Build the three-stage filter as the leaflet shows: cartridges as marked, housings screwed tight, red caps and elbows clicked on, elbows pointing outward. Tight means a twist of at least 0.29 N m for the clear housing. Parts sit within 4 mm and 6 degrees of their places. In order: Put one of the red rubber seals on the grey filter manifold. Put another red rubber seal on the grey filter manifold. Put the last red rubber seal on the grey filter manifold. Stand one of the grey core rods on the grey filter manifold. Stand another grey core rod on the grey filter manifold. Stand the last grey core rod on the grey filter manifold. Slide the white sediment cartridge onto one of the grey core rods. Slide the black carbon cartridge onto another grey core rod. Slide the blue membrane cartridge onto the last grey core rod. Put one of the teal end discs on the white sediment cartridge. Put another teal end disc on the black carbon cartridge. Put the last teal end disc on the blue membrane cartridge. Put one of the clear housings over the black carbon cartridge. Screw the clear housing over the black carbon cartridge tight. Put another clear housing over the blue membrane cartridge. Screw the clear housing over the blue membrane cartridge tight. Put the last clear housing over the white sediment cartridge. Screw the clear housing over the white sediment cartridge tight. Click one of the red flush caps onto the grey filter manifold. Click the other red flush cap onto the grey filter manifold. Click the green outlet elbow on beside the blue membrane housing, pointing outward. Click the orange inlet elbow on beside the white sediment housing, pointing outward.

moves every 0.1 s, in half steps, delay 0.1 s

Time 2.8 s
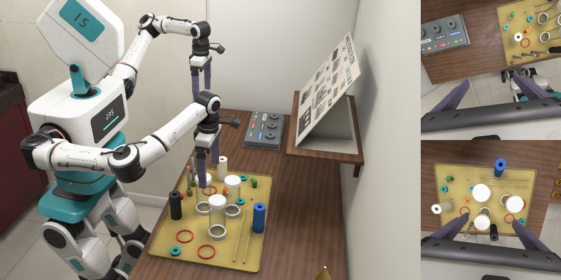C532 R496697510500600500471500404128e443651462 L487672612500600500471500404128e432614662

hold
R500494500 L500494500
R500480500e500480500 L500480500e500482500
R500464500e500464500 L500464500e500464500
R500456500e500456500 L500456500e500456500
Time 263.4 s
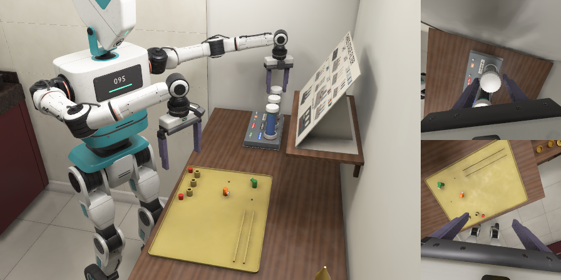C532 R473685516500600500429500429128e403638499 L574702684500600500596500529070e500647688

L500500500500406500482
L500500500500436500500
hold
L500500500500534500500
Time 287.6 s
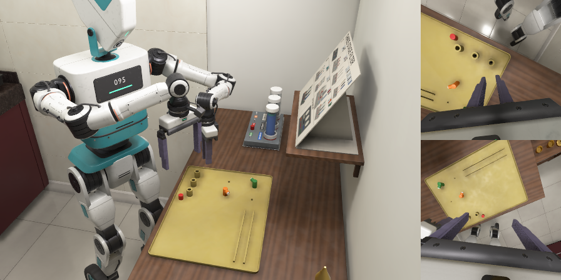C532 R473685516500600500429500429128e403639499 L491726571500600501464499593029e510674644

L482502481499496502500e502496481
hold
L498500499
hold
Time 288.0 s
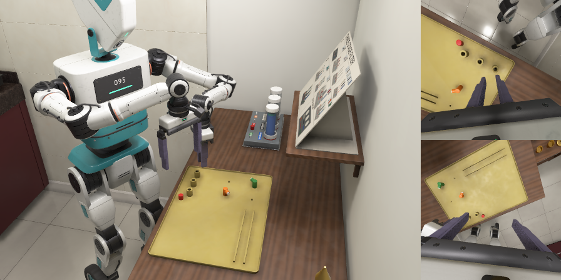C532 R473685516500600500429500429128e403639499 L488726568500600500461499592029e510673638

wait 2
B500500499
B500500491
B500500475
L499500497 B500500459
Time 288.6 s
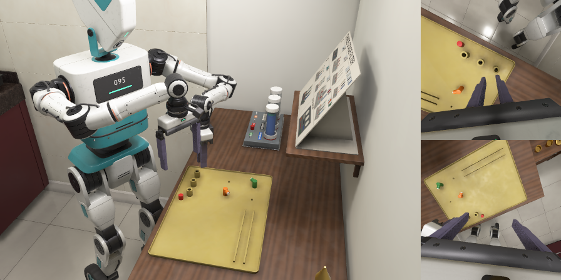C532 R472685515500600500428500431128e402639499 L487726566499600500463500593029e511673637

R497500496 B500500446
L499500497 B500500438
R498500499 B500500435
B500500438
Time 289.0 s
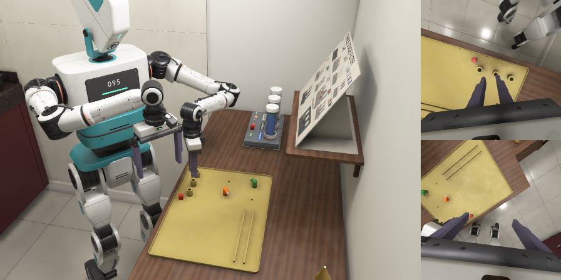C532 R454685501500600500417500444128e385639497 L478726549500600500479500598029e513673617

B500500446
B500500458
B500500473
R502500501 L502500501
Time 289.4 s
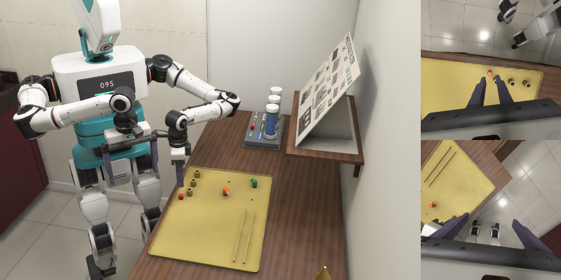C532 R437685492500600500410500457128e366639499 L468726536500600501495499600029e513673595

R504500502 L503500504
hold
L500500500
hold
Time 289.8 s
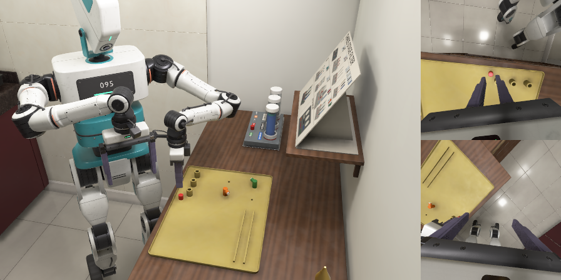C532 R436685492500600500409500458128e365639500 L468726536500600500495500600029e513673593

hold
hold
L502516501
L502532501498500499500
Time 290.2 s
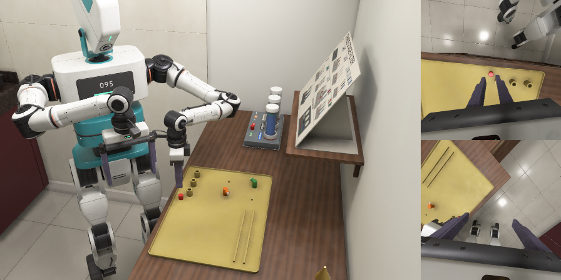C532 R436685492500600500409500458128e365639500 L468727535500600500495500600029e513673593

L501544503
L501550503
L502550501
L500544500
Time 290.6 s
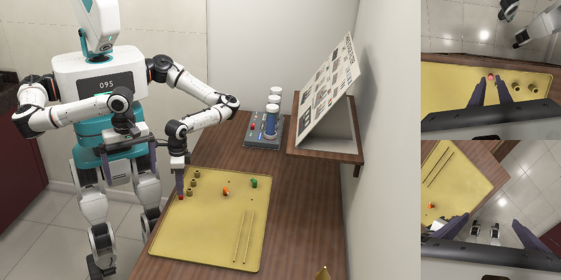C532 R436685492500600500409500458128e364639500 L468737536500600500495500600029e512677596

L498532499
L500520500
L500510500
hold
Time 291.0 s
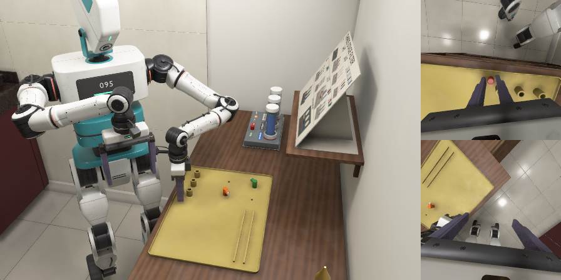C532 R436685492500600500409500458128e364639500 L468743536500600500495500600029e512680597

hold
L500500500500500500472
hold
hold
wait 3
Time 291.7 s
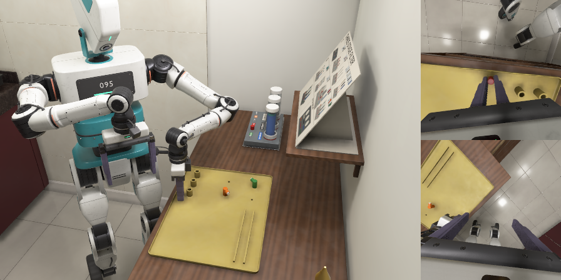C532 R436685492500600500409500458128e364639500 L468743536500600500495500600018e512680597

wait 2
L502480501
L505456503
L525438512
L549430523
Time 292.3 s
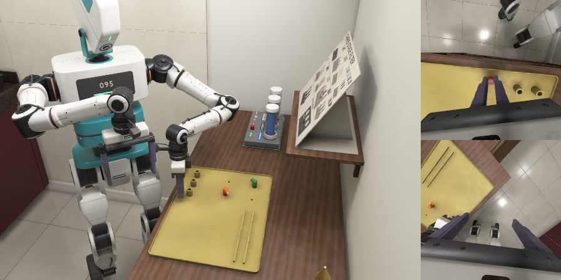C532 R436685492500600500409500458128e364639500 L469737536500600499495501600018e514676598

L568434534502498501500
L580446542
L585456549500498500500
L586462553500496500500
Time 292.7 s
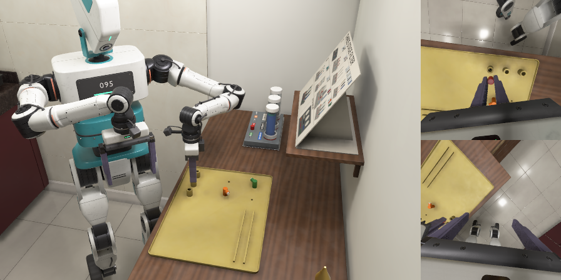C532 R436685492500600500409500458128e364639500 L482724543500600500494500600018e519669608

L586468558
L585474559503498499500
L583474563
L581474568501496498500
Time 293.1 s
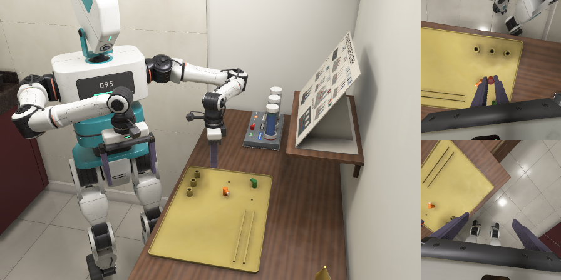C532 R436685492500600500409500458128e364639500 L504716557500600500492500600018e522658632

L577474571
L574474574500498500500
L569476579500496500500
L568474582
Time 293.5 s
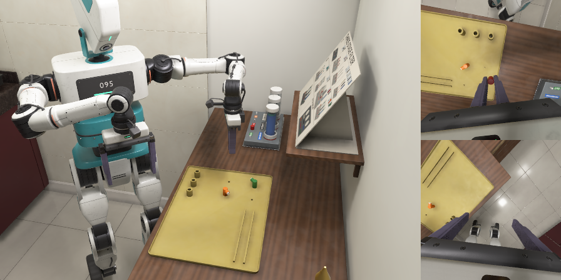C532 R436685492500600500409500458128e364639500 L519711571500600499490501600018e520649646

L561474586503498499500
L556476588503496499500e462458564
L553476591e458466562
L549474593500496500500e456468557
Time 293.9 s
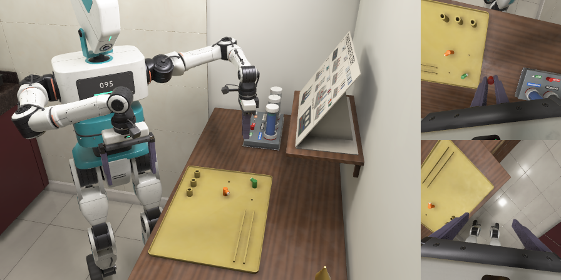C532 R436685492500600500409500458128e364639500 L533705590501600500488500599018e512638662

L541474596e451462554
L536474598502498501500e451468548
L533474599503496499500e451476543
L528476601
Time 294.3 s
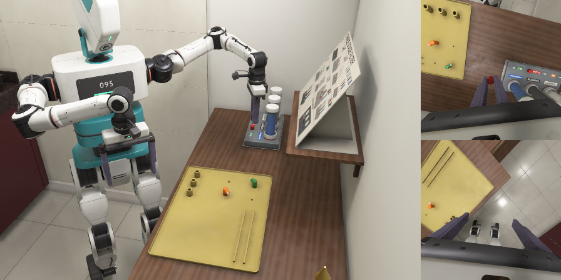C532 R436685492500600500409500458128e364639500 L543700611500600499486501599018e502631674

L520476600500498500500
L516478594500498500500
L512482578502498501500
L509490566502498501500
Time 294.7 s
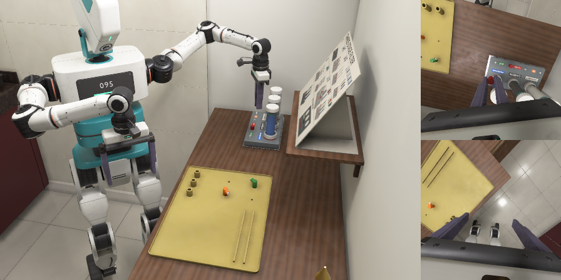C532 R436685492500600500409500458128e365639500 L548694633501600499484501599018e491627683

L505508564
L502526572501498498500
L501538582501496498500
L500546590
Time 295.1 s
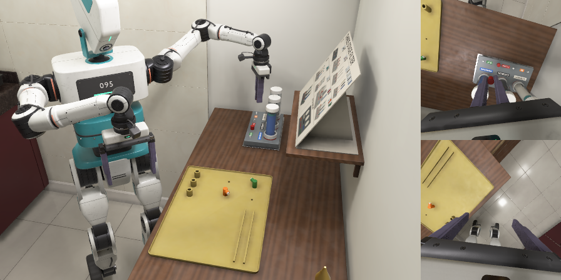C532 R436685492500600500409500458128e365639500 L549697651501600500482500598018e482627688

L498558590
L497568582500498500500
L495578568
L496586551
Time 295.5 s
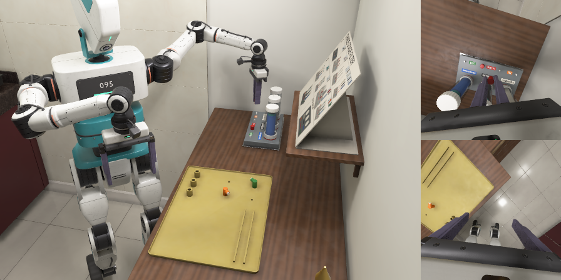C532 R436685492500600500409500458128e364639500 L549709668500600499481501598018e478630691

L496582531
L499572517503498499500
L499554506
L499534502
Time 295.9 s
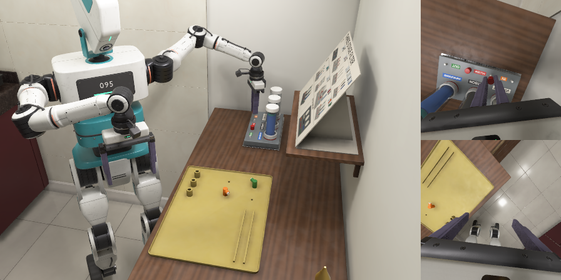C532 R436685492500600500409500458128e364639500 L548728676500600500480500598018e479637692

L500516500
L500504500
hold
hold
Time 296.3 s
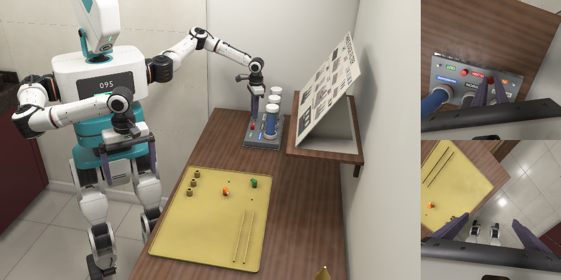C532 R436685492500600500409500458128e364639500 L548731676501600500479500598018e479637692

hold
hold
L499500502
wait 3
L504500495497502501500
L508500493
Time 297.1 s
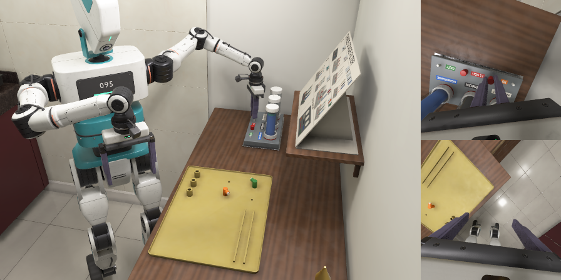C532 R436685492500600500409500458128e365639500 L548731676500600500480500598018e479637692

hold
hold
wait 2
L500502500
L500506500501498498500
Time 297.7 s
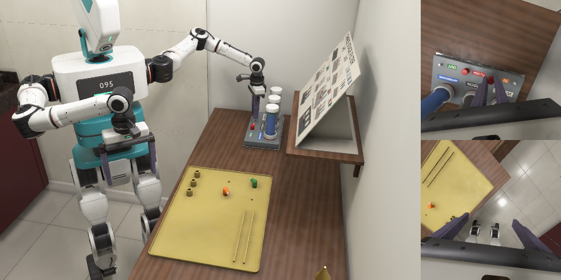C532 R436685492500600500409500458128e365639500 L549731675500600499480501598018e480638692

L500508500
L500510500
L500508500
L500506500
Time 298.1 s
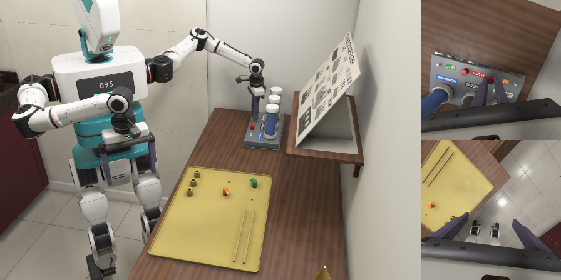C532 R436685492500600500409500458128e365639500 L549733675501600499479501598018e480638692

L500508500
L500510500
L500512500
L500510500
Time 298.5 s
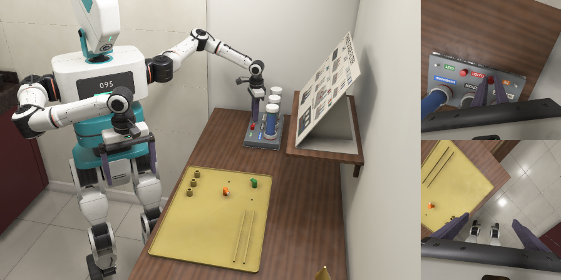C532 R436685492500600500409500458128e365639500 L549735675501600499480501598018e481639692

L500506500
L500506500
hold
L500500500
hold
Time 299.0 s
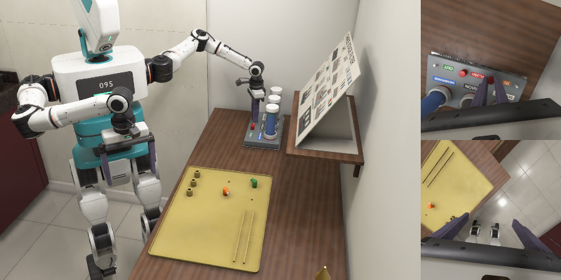C532 R436685492500600500409500458128e365639500 L549736675501600499479501598018e481639692

hold
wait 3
L500506500
L500510500
L500512500
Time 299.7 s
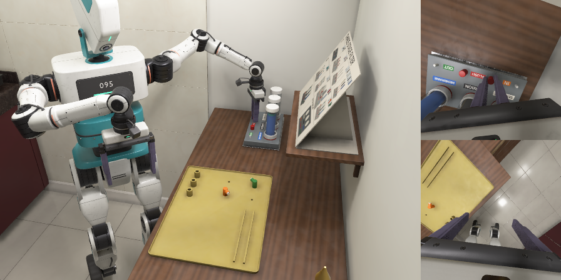C532 R436685492500600500409500458128e365639500 L549736675501600499479501598018e481639692

L500514500
L502514501
hold
L502508501
L502504501
L500500500
